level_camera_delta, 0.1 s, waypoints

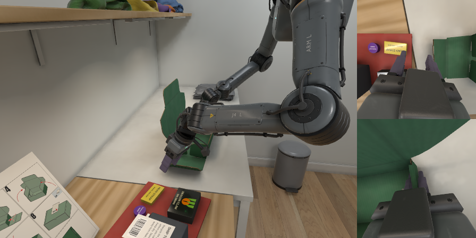R 55 553 1080, -46 87 15, 29 -1 96, 13. L -48 490 659, -42 90 10, 52 15 84, 54. Base. Camera 582, -1 42 91, 100 3 0

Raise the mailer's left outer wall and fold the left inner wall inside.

R501505500502501501494 L494532491516471495500 B500500500
